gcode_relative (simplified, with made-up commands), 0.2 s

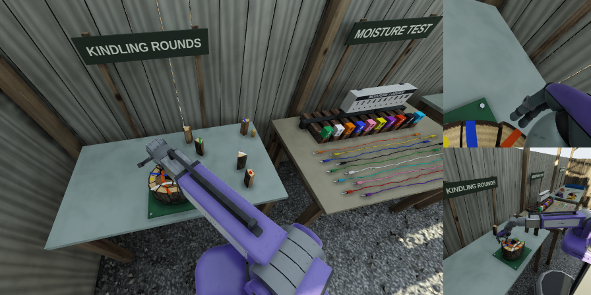R 597 354 128, -8 -8 -99, 90 42 -11, 43, tips 15 18 122, 24 76 123, 6 76 123, -8 31 78, -18 32 70. Base. Head -12 50. Camera 31 156 874, 63 -14 -77, -21 -98 0

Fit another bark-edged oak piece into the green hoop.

G91 G1 X0.7 Y0.2 Z4.1 A0.0 B0.0 C0.0 S46.9
M100 (thumb) 1.4 0.4 0.9
